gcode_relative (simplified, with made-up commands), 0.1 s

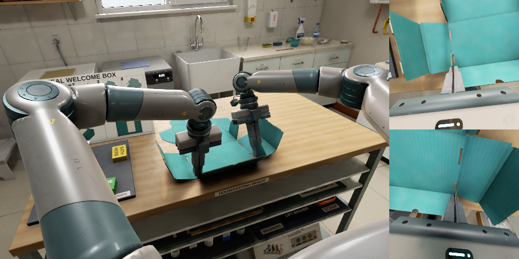R 604 -148 37, -45 -5 -89, 9 -100 1, 2. L 575 85 38, 16 1 -99, 9 -100 0, 2. Base. Camera 17 220 539, 84 -20 -51, -26 -97 -5

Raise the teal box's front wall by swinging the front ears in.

T1 G91 G1 X0.0 Y0.0 Z0.0 A0.0 B0.0 C0.0 S18.1
T2 G91 G1 X0.0 Y0.0 Z0.0 A0.0 B0.0 C0.0 S0.2
